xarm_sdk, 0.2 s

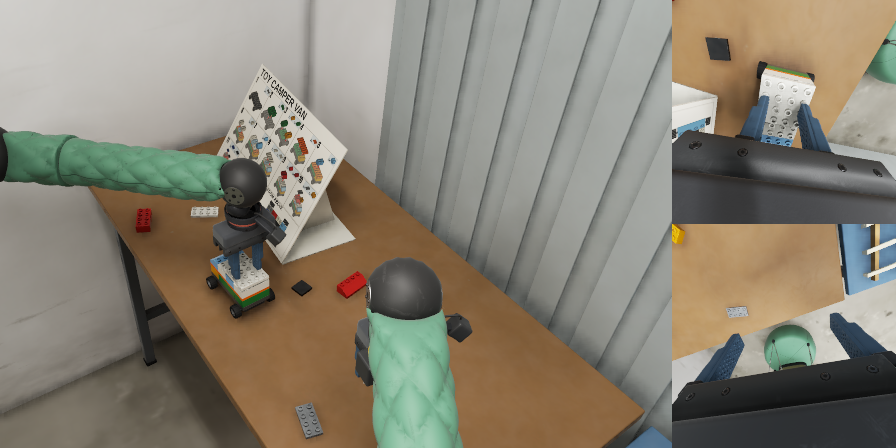R 731 -105 256, 0 0 -100, 0 -100 0, 110. L 708 361 103, 0 -1 -100, -99 -17 1, 38. Base. Camera 407 -499 993, 38 66 -65, 89 -46 5
right.set_servo_cartesian([731.3, -105.2, 256.0, 179.9, 0.1, 0.0])
right.set_gripper_position(850)
left.set_servo_cartesian([708.1, 360.5, 102.6, 179.7, -0.3, -80.2])
left.set_gripper_position(292)
base.move(0.0, 0.0, 0.0)

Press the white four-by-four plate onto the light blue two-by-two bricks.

right.set_servo_cartesian([731.1, -105.4, 255.9, 179.9, 0.1, 0.0])
left.set_servo_cartesian([707.5, 360.2, 89.8, 179.6, -0.2, -80.1])
